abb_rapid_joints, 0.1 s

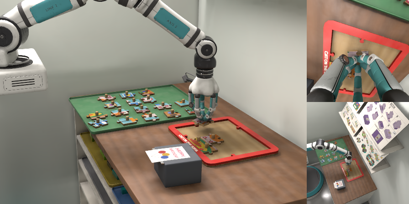R joints 21 57 69 0 53 16, 685 -235 825, 0 0 -100, 80 -60 0, 6, tips 0 -9 146, 10 -3 145, 7 10 146, -7 10 147, -10 -3 146. Torso joints 662. Base. Camera -17 -1566 1423, 34 88 -34, 93 -36 0
MoveAbsJ [20.6,57.3,69.3,0.1,53.3,16.3], vmax, fine, tool0;
g_MoveTo 6.0;
Set_thumb [0.0,-9.3,146.4];
Set_index [10.0,-2.8,145.5];
Set_middle [7.0,9.6,146.3];
Set_ring [-6.8,9.8,146.8];
Set_little [-10.2,-2.8,146.0];
Set_torso [662.3];
Set_base [0.0,0.0,0.0];

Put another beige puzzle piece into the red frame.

MoveAbsJ [23.1,59.9,66.3,0.2,53.8,26.7], vmax, fine, tool0;
g_MoveTo 6.7;
Set_thumb [0.0,7.9,135.2];
Set_index [-11.0,5.2,130.5];
Set_middle [-9.1,-8.4,130.3];
Set_ring [7.5,-10.9,130.4];
Set_little [10.9,4.9,130.0];
